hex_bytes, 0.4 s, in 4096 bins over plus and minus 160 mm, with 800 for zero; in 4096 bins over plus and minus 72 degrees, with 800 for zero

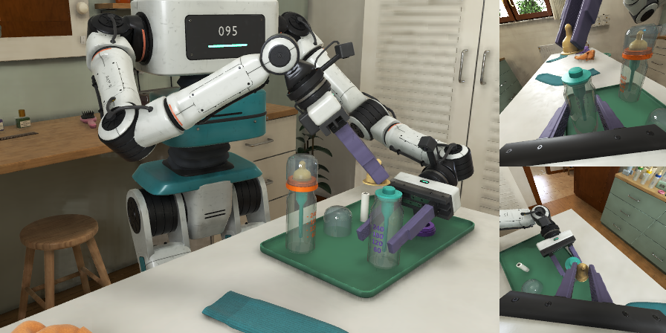R 216 257 819, 65 76 -4, -6 0 -100, 28. L 230 387 832, -73 37 -58, -62 0 78, 57. Base. Camera 1248, 0 29 96, 100 1 0

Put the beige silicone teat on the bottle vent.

89D6B59567A87FB86BCC48008008008008008009E4800800800
